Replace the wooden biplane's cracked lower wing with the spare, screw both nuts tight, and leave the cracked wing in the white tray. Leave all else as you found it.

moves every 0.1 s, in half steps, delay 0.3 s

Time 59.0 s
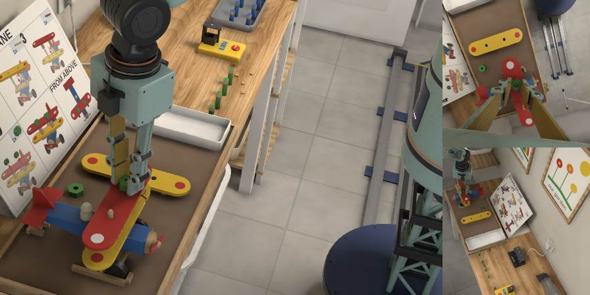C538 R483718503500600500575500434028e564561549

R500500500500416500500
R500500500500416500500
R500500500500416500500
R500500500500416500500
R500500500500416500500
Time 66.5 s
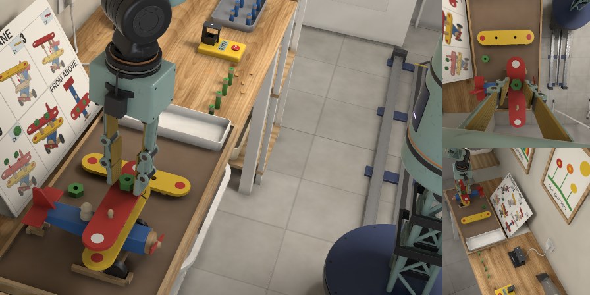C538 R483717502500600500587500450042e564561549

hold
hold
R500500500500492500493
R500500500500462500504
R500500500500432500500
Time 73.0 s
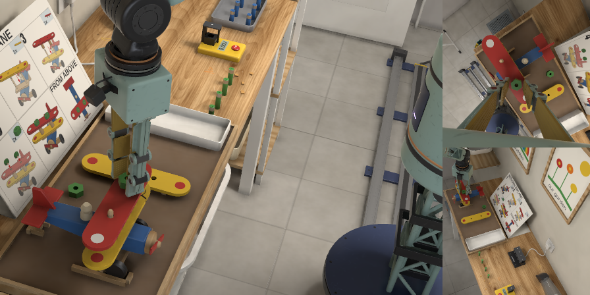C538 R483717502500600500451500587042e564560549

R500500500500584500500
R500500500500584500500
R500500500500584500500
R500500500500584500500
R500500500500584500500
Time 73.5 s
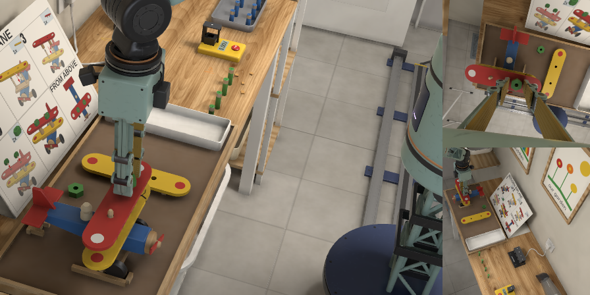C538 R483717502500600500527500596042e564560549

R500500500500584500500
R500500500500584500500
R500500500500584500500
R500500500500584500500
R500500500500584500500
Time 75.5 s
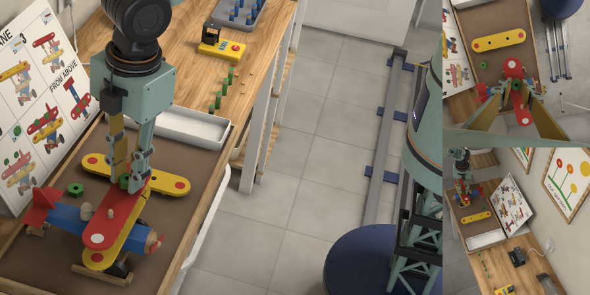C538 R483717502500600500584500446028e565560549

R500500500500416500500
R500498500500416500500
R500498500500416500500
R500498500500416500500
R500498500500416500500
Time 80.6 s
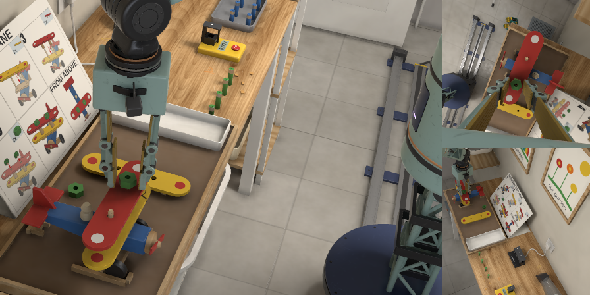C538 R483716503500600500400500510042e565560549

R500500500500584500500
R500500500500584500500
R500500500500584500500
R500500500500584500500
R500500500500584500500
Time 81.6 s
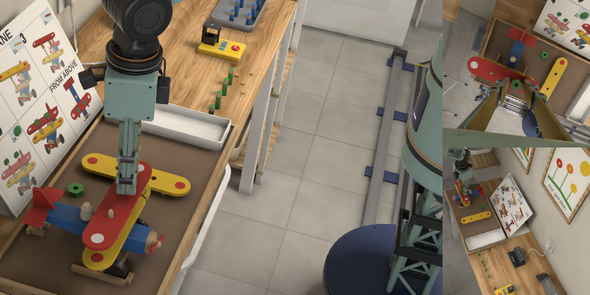C538 R483716502500600500508500600042e565560549

R500500500500584500500
R500500500500584500500
R500498500500582500500
R498500499500584500500
R500500500500584500500
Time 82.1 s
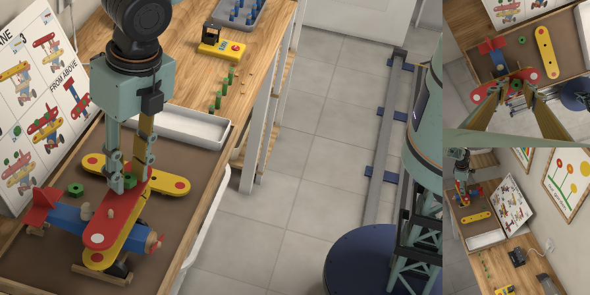C538 R483716502500600500576500565042e565560549

R500500500500584500500
R500500500500584500500
R500500500500584500500
R500500500500584500500
R500500500500574500475
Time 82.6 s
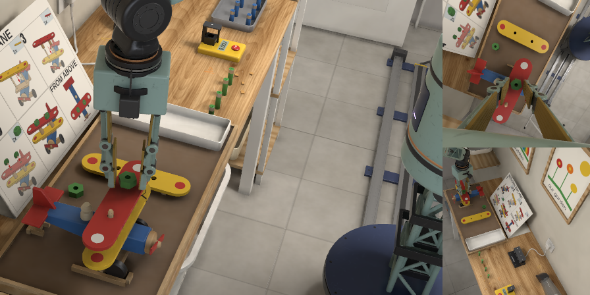C538 R483716502500600500600500493042e565560549

R500500500500542500500
R500500500500514500500
hold
hold
hold
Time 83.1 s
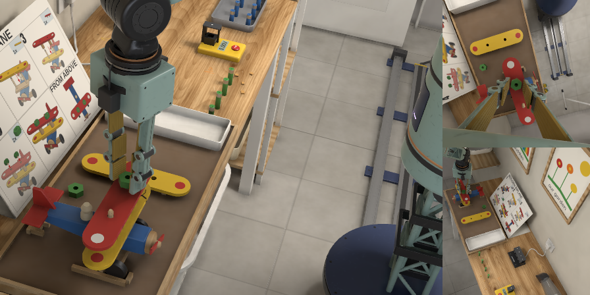C538 R483716502500600500575500434033e565560549

R500500500500488500500
R500500500500458500500
R500500500500430500500
R500500500500416500500
R500500500500416500500
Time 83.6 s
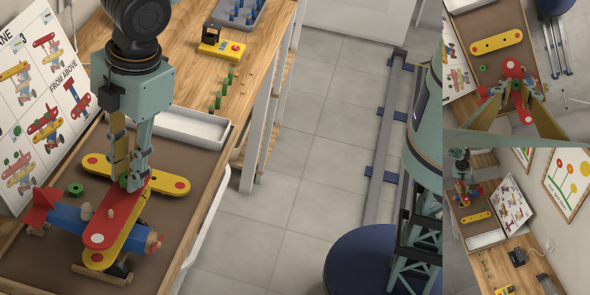C538 R483716502500600500576500435028e565560549

R500500500500416500500
R500500500500416500500
R500500500500416500500
R500500500500416500500
R500500500500416500500
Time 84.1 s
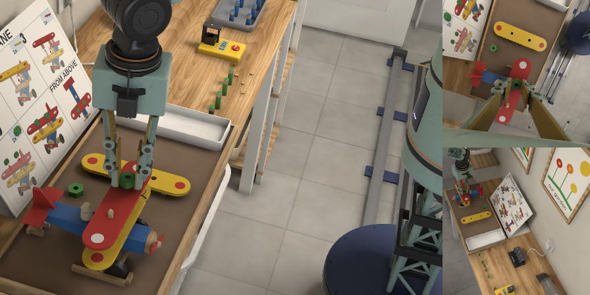C538 R483716502500600500600500502028e565560549

R498500499500416500500
R498500499500416500500
R498500499500416500500
R500500500500416500500
R499500502500414500500
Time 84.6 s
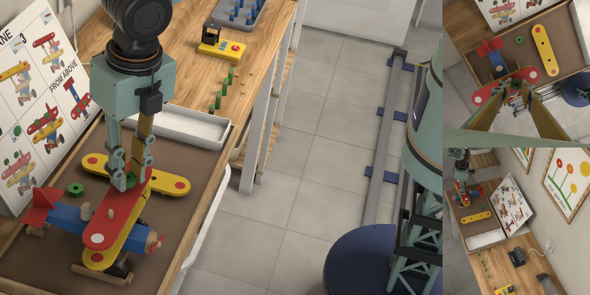C538 R483716502500600500570500571028e565560549

R500500500500416500500
R498500499500416500500
R498500499500416500500
R498500499500416500500
R500500500500416500500
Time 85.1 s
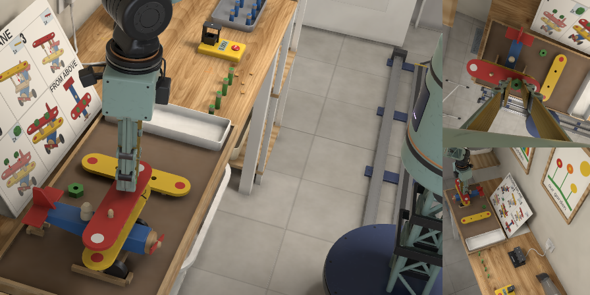C538 R483716503500600500500500600028e565560549

R500500500500416500500
R500500500500414500500
R498500499500416500500
R498500499500416500500
R500500500500416500500
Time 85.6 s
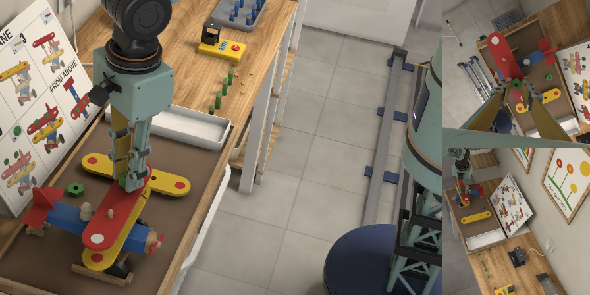C538 R483715503500600500430500571028e565560549

R500500500500416500500
R500500500500416500500
R500500500500416500500
R500500500500416500500
R500500500500416500500
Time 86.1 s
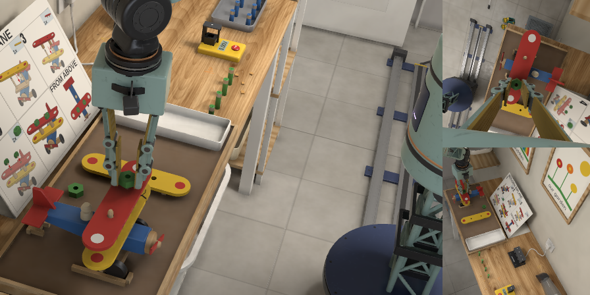C538 R483715503500600500400500501028e565560549

R500500500500416500500
R500500500498416499500
R500500500498416499500
R500500500500416500500
R500498500500438500500
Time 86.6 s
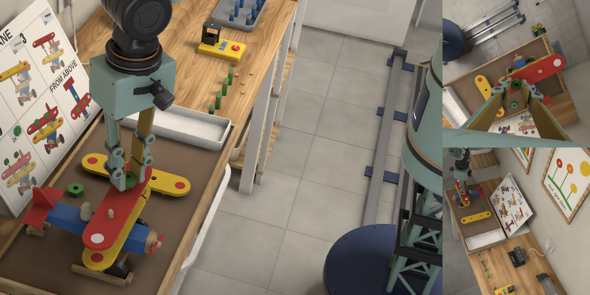C538 R483715503500600500428500430028e565560549

R500498500500470500500
hold
R500498500
R500494500
R500492500
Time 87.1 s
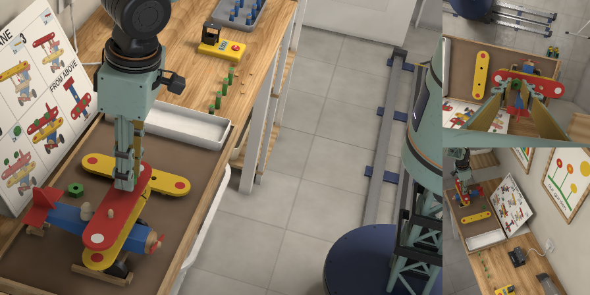C538 R483715503500600500480500402028e565560549

R500492500
hold
hold
hold
R497484505
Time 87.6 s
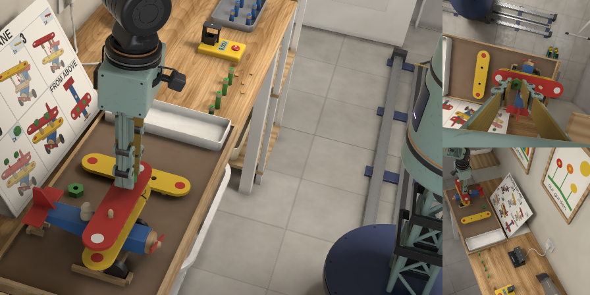C538 R483714503500600500480500402028e565559550

R489468517500502500500
R473470545500504500500
R457492570
R447512585498504499500
R448524583
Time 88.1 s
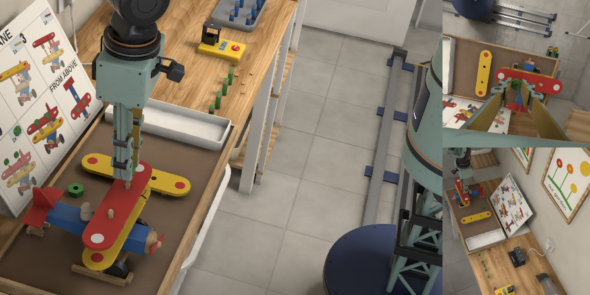C538 R482709505500600500479500402028e566557551

R456548571502504501500
R466570556503504502500
R478588533502504504500
R490596515502504504500
R499600502
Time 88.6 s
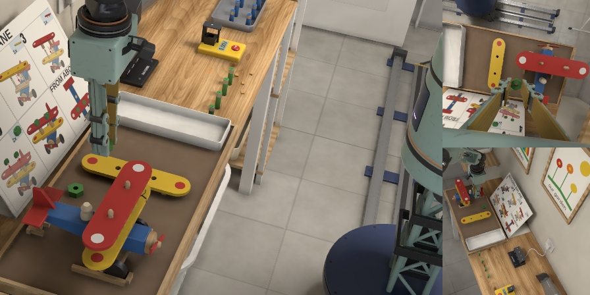C538 R469716525502600499476500403028e557561562

R501596498501502503500
R503580499
R503562499498502503500
R502542497
R501532498501502503500
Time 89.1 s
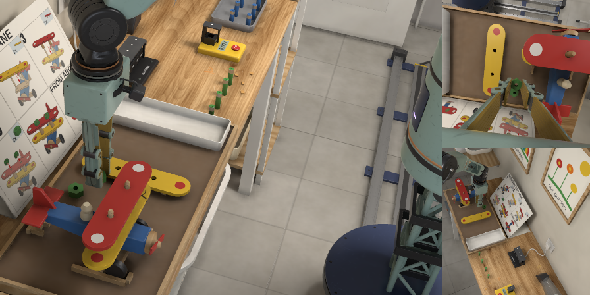C538 R467740528502600500473501404028e548576561

R501524498
R500520500500500500500
R500512500
R500508500500500500517
hold
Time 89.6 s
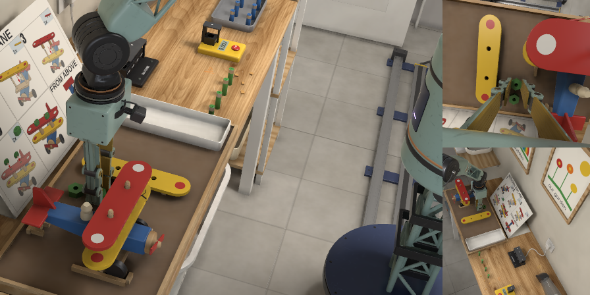C538 R467750528500600500472500404028e545582560

hold
hold
hold
hold
hold
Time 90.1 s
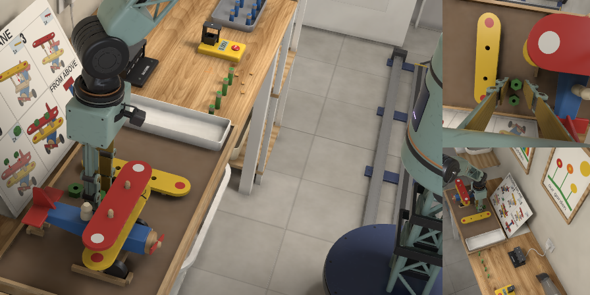C538 R467752528500600500472500404045e544583559

hold
R500476500
R500454500501502503503
R500440500505508508503
R500444500510514514504
R500448500513520520500
R499446502512524525500
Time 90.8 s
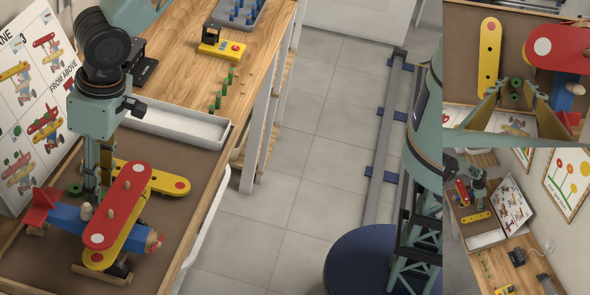C538 R467745528498600500471500404046e546580560

R497448501509526527500
R497450501504526527504
R498450499499524528500
R499454497497524527500
R501458498492524526500
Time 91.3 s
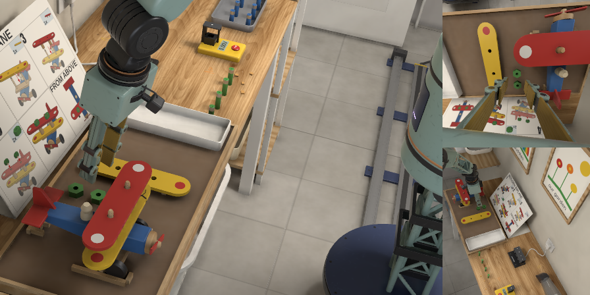C538 R467732528480598509452499412052e557566556

R501462496487524523500
R502466494482522520500
R501470491480520516504
R502472489477520514500
R505474489473520511505
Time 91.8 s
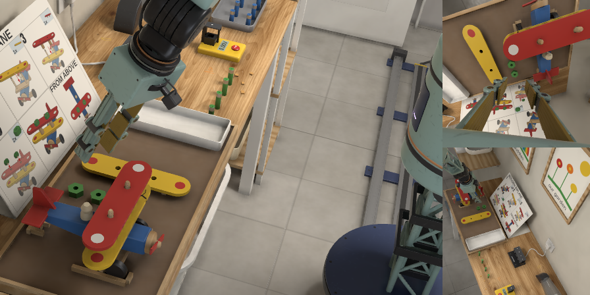C538 R467720527461592508437479425053e567553556

R506478487471520507500
R506478487469520504500
R507480486468520498500
R509484487467520495503
R507484483468520494500
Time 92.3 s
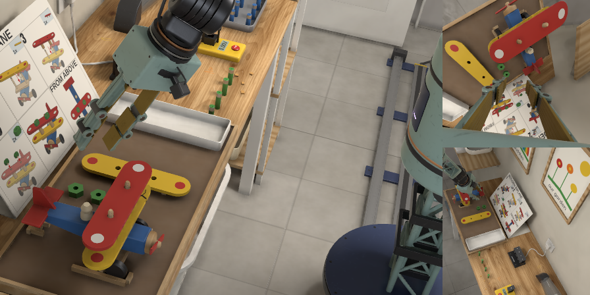C538 R468713524451587496428457445058e572546560

R510488480468518494500
R511490479467518493500
R511492479466518490500
R511492476467518488500
R514492471468516486504
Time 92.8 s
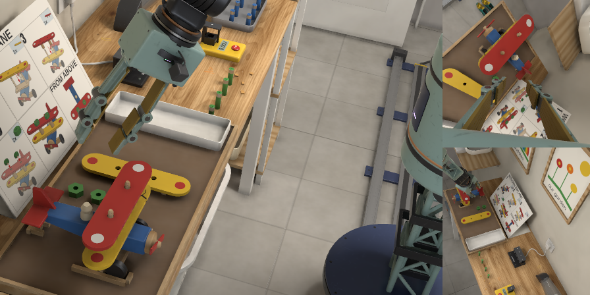C538 R470709519453586480418449473061e574542565

R515492467470514483500
R515494462470514480505
R520496455474512478500
R521496449475510476500
R522496448479508474500
